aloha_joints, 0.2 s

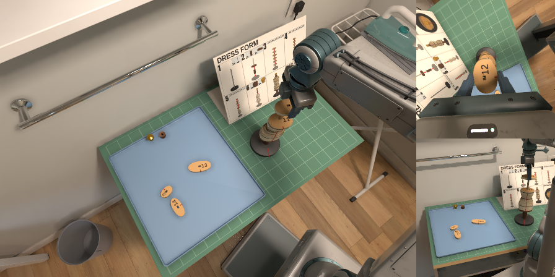R joints 72 31 62 84 -33 83 -61, 489 -285 309, -5 -8 -100, -79 62 -1, 51. Torso joints 507. Camera 432 135 893, 26 -29 -92, -74 -68 1
[1.262, 0.548, 1.085, 1.467, -0.572, 1.453, -1.059, 0.46, 0.507]

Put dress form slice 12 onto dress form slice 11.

[1.262, 0.552, 1.079, 1.485, -0.576, 1.433, -1.053, 0.37, 0.507]
